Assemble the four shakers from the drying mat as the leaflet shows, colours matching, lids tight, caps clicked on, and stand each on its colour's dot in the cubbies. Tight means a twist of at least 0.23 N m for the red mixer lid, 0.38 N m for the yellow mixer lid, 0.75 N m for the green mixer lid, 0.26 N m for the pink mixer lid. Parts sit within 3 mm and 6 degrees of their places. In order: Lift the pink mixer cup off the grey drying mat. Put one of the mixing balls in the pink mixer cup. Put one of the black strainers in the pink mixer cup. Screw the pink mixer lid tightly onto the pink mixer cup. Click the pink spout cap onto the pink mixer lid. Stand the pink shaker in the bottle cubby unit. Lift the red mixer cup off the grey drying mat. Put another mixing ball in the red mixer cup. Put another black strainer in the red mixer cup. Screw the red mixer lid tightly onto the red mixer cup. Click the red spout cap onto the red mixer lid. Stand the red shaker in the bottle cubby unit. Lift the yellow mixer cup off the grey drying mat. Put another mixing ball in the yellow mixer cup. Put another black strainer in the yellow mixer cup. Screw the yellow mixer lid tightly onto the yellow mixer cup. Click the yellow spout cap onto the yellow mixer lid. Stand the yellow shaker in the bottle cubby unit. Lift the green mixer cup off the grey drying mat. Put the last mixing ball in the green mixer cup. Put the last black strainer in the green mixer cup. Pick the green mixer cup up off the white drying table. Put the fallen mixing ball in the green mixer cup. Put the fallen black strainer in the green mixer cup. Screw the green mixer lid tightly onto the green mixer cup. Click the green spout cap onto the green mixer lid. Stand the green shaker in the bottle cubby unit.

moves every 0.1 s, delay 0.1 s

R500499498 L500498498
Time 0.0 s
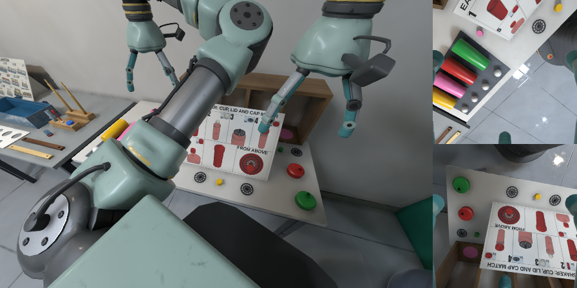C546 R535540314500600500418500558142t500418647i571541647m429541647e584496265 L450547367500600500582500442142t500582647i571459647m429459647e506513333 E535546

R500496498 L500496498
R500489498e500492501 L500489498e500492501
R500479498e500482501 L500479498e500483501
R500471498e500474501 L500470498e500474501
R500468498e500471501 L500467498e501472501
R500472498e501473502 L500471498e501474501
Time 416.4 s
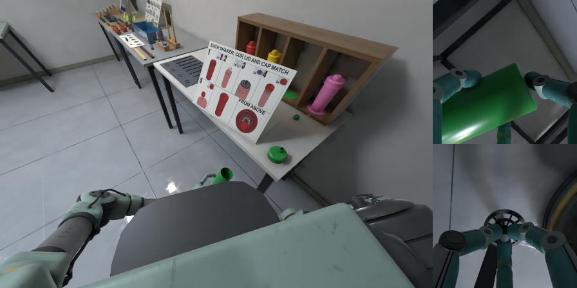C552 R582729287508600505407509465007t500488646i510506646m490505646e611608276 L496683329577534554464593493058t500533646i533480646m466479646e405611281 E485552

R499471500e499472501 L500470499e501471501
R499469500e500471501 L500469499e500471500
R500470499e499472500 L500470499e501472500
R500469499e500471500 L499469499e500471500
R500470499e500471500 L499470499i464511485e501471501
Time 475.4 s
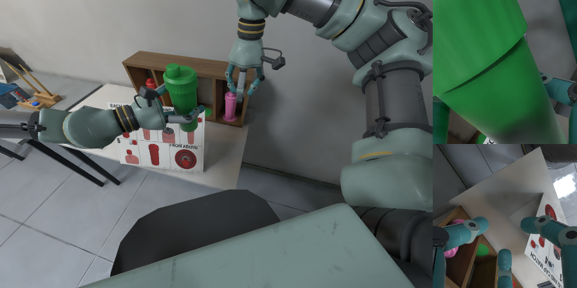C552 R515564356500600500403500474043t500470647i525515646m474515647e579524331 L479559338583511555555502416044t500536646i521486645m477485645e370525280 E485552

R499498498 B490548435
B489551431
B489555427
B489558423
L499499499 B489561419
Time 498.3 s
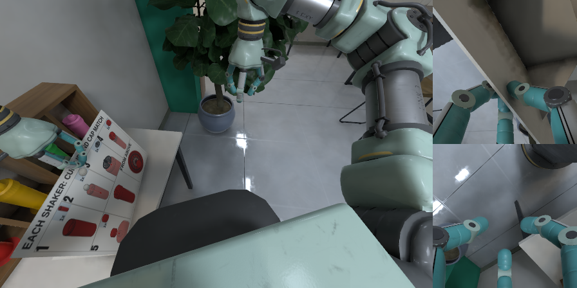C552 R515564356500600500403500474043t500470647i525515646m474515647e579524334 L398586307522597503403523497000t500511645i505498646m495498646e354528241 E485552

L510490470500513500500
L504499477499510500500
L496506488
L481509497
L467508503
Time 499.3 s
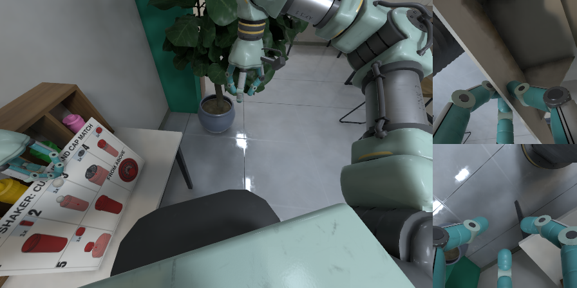C552 R515564356500600500403500474043t500470647i525515646m474515647e580524335 L380590300524597500403523510000t500511645i505497646m495498646e352535232 E485552

L464515503t500482489
L473513502e500502503
L481510501
L490506501
L497503500
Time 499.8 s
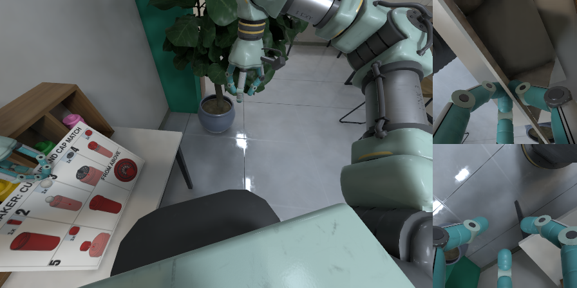C552 R515564356500600500403500474043t500470647i525515646m474515647e580524335 L369594302524597499403524510000t500513646i505497646m495498646e351536231 E485552

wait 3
Lt500490494i487508491m513507491
Lt500499500i499500500m501500500
Lt500501500i501499500m499499500
Lt500502500i502498500m498498500
Lt500503499i503498499m498498499
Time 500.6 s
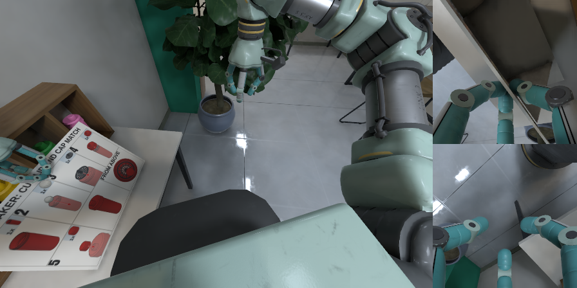C552 R515564356500600500403500474043t500470647i525515646m474515647e579524335 L368595302523597499403523510005t500515647i507497646m493497646e351537231 E485552

Lt500508500i510494500m491494500
L502498499501500500500t500512500i512493501m489493501
Lt500510500i510494501m490494501
Lt500502500
Lt500496500m497498500
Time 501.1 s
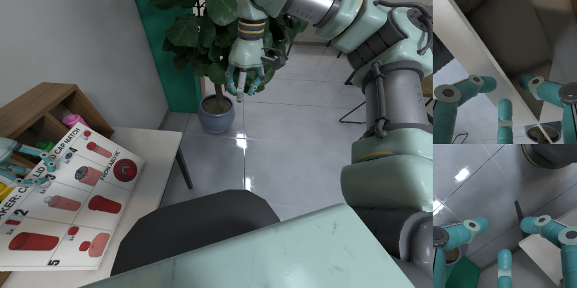C552 R515564356500600500403500474043t500470647i525515646m474515647e579524335 L368595302523597500403523511030t500528646i518490647m482490647e351537231 E485552

L498491499
L492478499
L488459498500500502500
L487443498501500505500
L500437498501500510500
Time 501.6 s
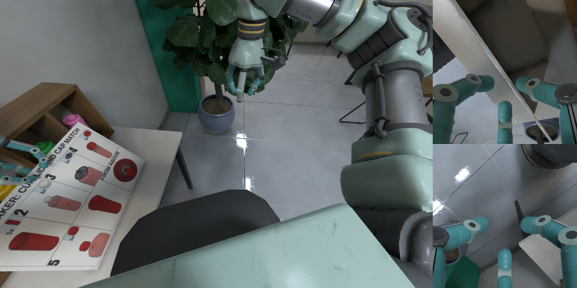C552 R515564356500600500403500474043t500470647i525515646m474515647e579524335 L366588301523597500403522511030t500523646i520489647m480489646e352535230 E485552

L522440499502500513500
L547453500502499515500
L564467501502499516500e512462518
L568479501502499515500
L562487501501500513500
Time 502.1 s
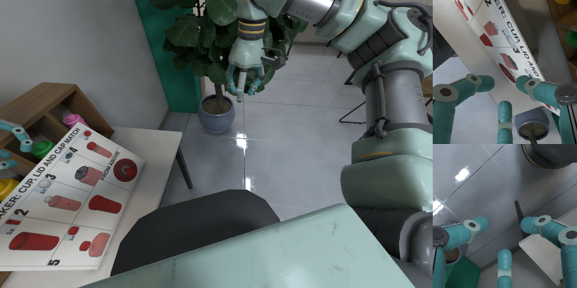C552 R515564356500600500403500474043t500470647i525515646m474515647e579524335 L377569302504600503401504510030t500523646i520489647m480489646e354525233 E485552

L547492500501500509500
L528495500
hold
hold
L501499498500500500500
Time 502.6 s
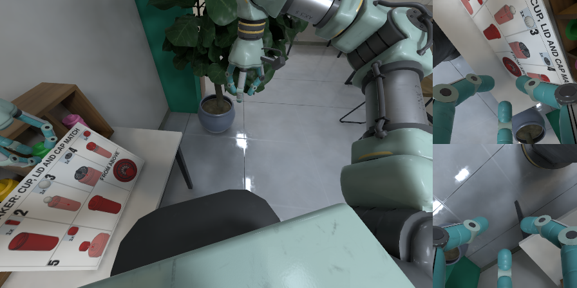C552 R515564356500600500403500474043t500470647i525515646m474515647e579524335 L391566302494600504401494510030t500523646i520489647m480489646e358514239 E485552

hold
hold
E502499
E514498
E538495
E570492
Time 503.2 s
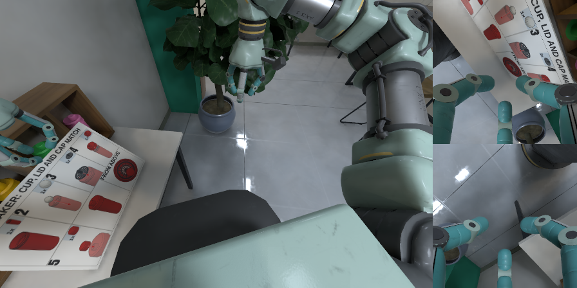C552 R518564356500600500403500476043t500470647i525515646m474515647e581524333 L393567304494600504401493512030t500523646i520489647m480489646e358514242 E486552

E603488
E632485
E653482
E667481
E671480
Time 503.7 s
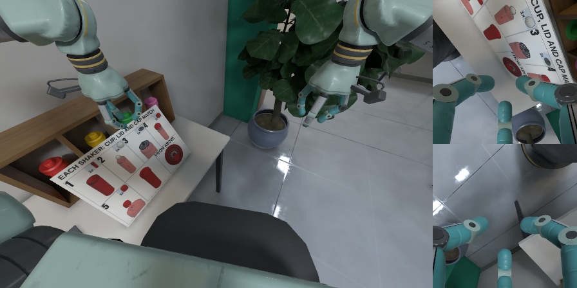C549 R571565330500600500403500524043t500470647i525515646m474515647e617525280 L437567343497600507418494557030t500523646i520489647m480489646e377515304 E514549

E665481
E649483
E625486
E594489
E559493
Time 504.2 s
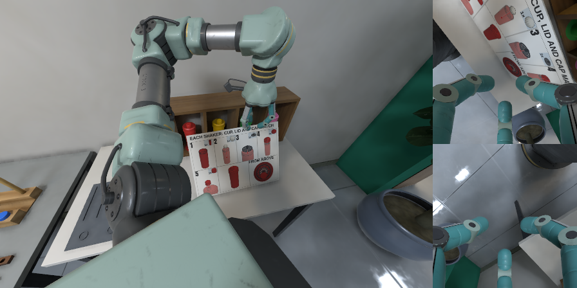C543 R617566238500600500455500589043t500470647i525515646m474515647e609527170 L539569348503600507490494599030t500523646i520489647m480489646e471516368 E563543

hold
hold
hold
hold
hold
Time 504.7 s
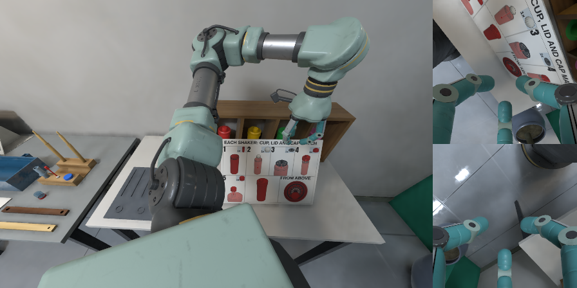C542 R617567219500600500469500595043t500470647i525515646m474515647e598527154 L556569340504600506505494600030t500523646i520489647m480489646e492517369 E572542

hold
hold
hold
hold
hold
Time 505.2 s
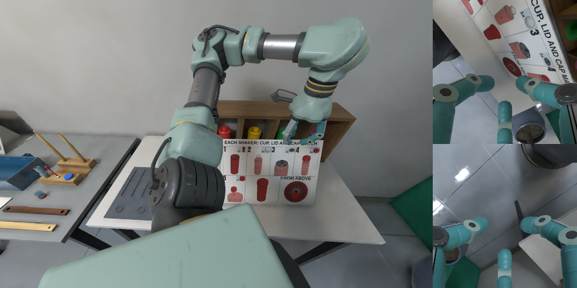C542 R617567219500600500469500595043t500470647i525515646m474515647e598527154 L556569340504600506505494600030t500523646i520489647m480489646e492517369 E572542

hold
hold
hold
hold
hold
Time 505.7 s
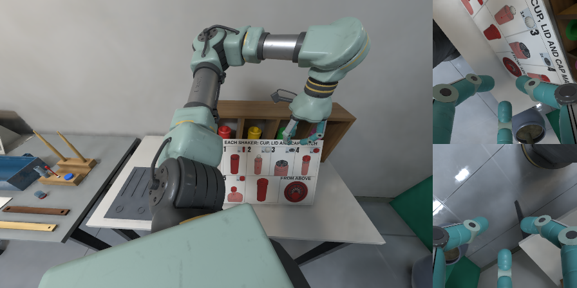C542 R617567219500600500469500595043t500470647i525515646m474515647e598527154 L556569340504600506505494600030t500523646i520489647m480489646e492517369 E572542

done
